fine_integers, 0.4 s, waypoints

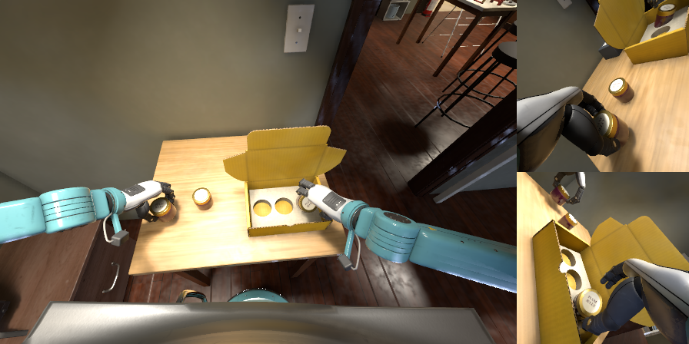R 386 -145 872, 39 2 -92, 68 67 30, 70, tips 15 4 124, 21 89 125, 4 89 125. L 372 278 855, 3 -2 -100, -91 42 -3, 48, tips 15 -15 125, 21 -77 125, 4 -78 125. Base. Camera 135 1 1369, 58 1 -81, 1 -100 0
38572,-14469,87199,11233,25346,2503,6998,1493,419,12407,2105,8923,12506,415,8913,12497,37241,27765,85466,-16844,26342,-430,4820,1531,-1466,12454,2116,-7749,12512,372,-7822,12509,0,0,0

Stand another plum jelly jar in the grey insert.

38574,-14380,87050,11190,25303,2362,7038,1498,388,12403,2102,8942,12505,421,8911,12467,37228,27761,85511,-16845,26343,-429,3350,1531,-3166,12154,2116,-6749,12412,398,-7248,12383,0,1,0
